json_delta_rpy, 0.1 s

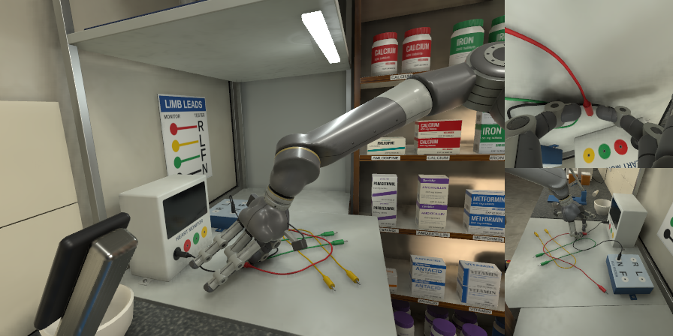R 536 422 15, 32 35 -88, -45 87 18, 21, tips 0 -23 158, 30 125 157, 0 21 160, -30 123 158. Base. Camera -29 563 352, 94 -29 -19, -30 -95 -6

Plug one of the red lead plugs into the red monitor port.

{"arm": {"position": {"x": -0.8, "y": -0.4, "z": -1.5}, "rotation": {"roll": -0.4, "pitch": -1.7, "yaw": 1.1}}}
